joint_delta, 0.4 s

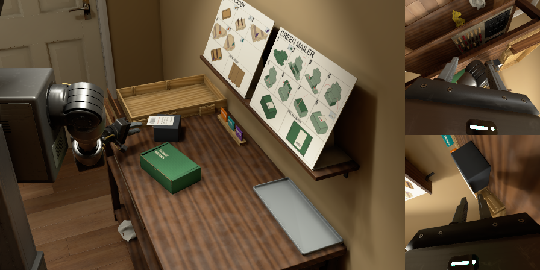R joints 28 -9 -20 46 63 -9 -61, 676 -310 869, 69 -69 -23, 3 34 -94, 24. L joints 56 24 -87 119 -44 -51 47, 432 -13 932, 40 -53 -75, 86 -6 50, 64. Torso joints 841. Base. Camera -1060 -572 1969, 84 -1 -55, -1 -100 0

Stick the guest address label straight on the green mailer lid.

R564503540365457544561500 B500500500
